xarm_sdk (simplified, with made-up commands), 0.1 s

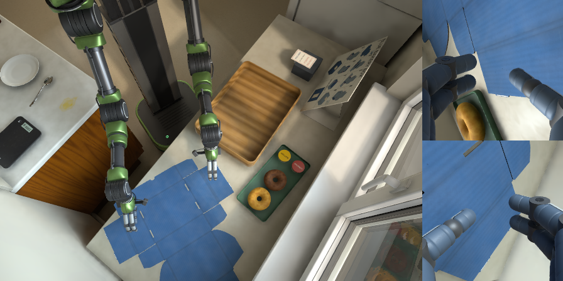R 700 -507 868, 63 -33 -70, 62 -32 72, 33, tips 0 -26 145, 12 24 147, -12 24 147. L 711 -102 869, 62 -39 -67, -57 36 -74, 32, tips 0 25 145, 12 -24 146, -12 -24 146. Base. Camera 999 -258 2120, -32 18 -93, 56 83 -3
right.set_servo_cartesian([700.3, -507.0, 867.6, 134.4, -0.1, 62.5])
right.set_gripper_position(222)
right.move_thumb(0.0, -25.8, 145.3)
right.move_index(11.5, 24.3, 146.6)
right.move_middle(-11.5, 24.3, 146.6)
left.set_servo_cartesian([711.0, -101.9, 868.6, -132.4, 0.0, -122.3])
left.set_gripper_position(218)
left.move_thumb(0.0, 25.4, 145.2)
left.move_index(11.5, -24.0, 146.3)
left.move_middle(-11.5, -24.0, 146.3)
base.move(0.0, 0.0, 0.0)

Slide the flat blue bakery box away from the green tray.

right.set_servo_cartesian([702.1, -509.8, 861.9, 134.4, -0.1, 62.5])
right.move_thumb(0.0, -26.0, 145.4)
right.move_index(11.5, 24.4, 147.0)
right.move_middle(-11.5, 24.4, 147.0)
left.set_servo_cartesian([713.4, -104.6, 862.5, -132.4, 0.0, -122.3])
left.set_gripper_position(222)
left.move_thumb(0.0, 25.7, 145.3)
left.move_index(11.5, -24.4, 146.4)
left.move_middle(-11.5, -24.4, 146.4)
base.move(-0.2, 0.0, 0.0)
